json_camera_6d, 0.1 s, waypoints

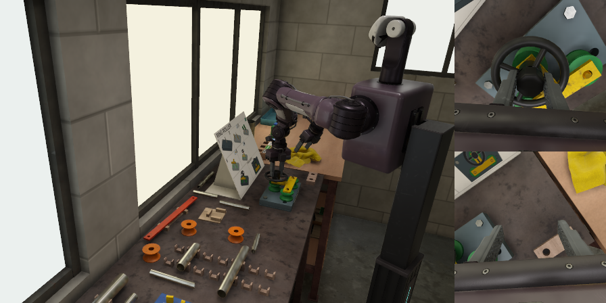R 381 -17 1811, -35 67 65, 76 -20 61, 76. L 232 102 1675, -4 93 37, 92 -11 38, 36. Base. Camera 822, 4 -93 -37
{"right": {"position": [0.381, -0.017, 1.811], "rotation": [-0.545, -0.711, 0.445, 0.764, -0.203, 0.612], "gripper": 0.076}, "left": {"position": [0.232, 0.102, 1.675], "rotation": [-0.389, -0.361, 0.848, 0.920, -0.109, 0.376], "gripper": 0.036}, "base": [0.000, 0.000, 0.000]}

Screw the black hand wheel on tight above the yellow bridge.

{"right": {"position": [0.381, -0.017, 1.811], "rotation": [-0.545, -0.711, 0.444, 0.765, -0.205, 0.611], "gripper": 0.076}, "left": {"position": [0.233, 0.107, 1.676], "rotation": [0.263, -0.341, 0.902, 0.963, 0.139, -0.229], "gripper": 0.030}, "base": [0.000, 0.001, 0.000]}
